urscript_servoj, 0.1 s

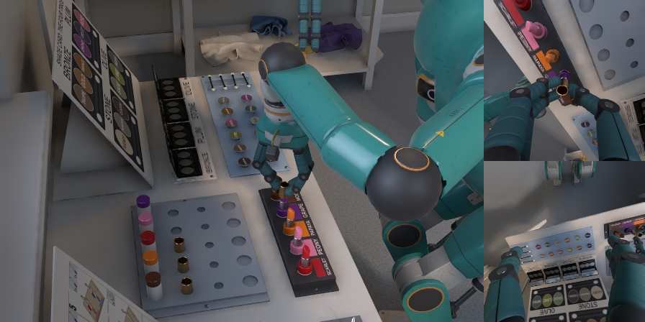R joints 137 55 -65 114 117 -100 4, 385 -49 256, 0 0 -100, 0 100 0, 126, tips 0 -75 146, 12 74 147, -12 74 147. L joints 95 78 -53 123 -85 96 49, 437 223 82, -4 1 -100, 94 -33 -5, 9, tips 0 13 146, 12 -13 147, -12 -13 147. Torso joints 316. Camera 518 1133 816, -1 -80 -60, -100 1 0
servoj([2.3943, 0.9620, -1.1382, 1.9946, 2.0493, -1.7466, 0.0764]) # right
rq_move(0) # right
set_thumb([0.000, -0.075, 0.146]) # right
set_index([0.012, 0.074, 0.147]) # right
set_middle([-0.012, 0.074, 0.147]) # right
servoj([1.6553, 1.3570, -0.9296, 2.1430, -1.4895, 1.6796, 0.8472]) # left
rq_move(237) # left
set_thumb([0.000, 0.013, 0.146]) # left
set_index([0.012, -0.013, 0.147]) # left
set_middle([-0.012, -0.013, 0.147]) # left
set_torso([0.316])

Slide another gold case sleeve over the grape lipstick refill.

servoj([1.6344, 1.3496, -0.9395, 2.1460, -1.5164, 1.6613, 0.8485]) # left
rq_move(255) # left
set_thumb([0.000, 0.006, 0.143]) # left
set_index([0.012, -0.007, 0.145]) # left
set_middle([-0.012, -0.007, 0.145]) # left
